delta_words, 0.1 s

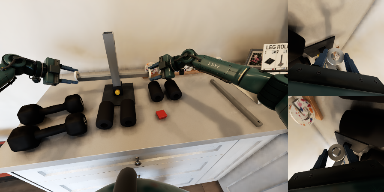R 41 315 563, -74 56 37, 11 64 -76, 53. L -350 308 521, 62 56 55, -9 -65 76, 52. Base. Head -7 40. Camera 442, 0 64 77, 100 0 0

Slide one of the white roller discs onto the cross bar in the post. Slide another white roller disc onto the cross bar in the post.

R left 15 down 1 near 3 tipaway 0 close 10 L up 1 tipaway 0 close 10 B500500500
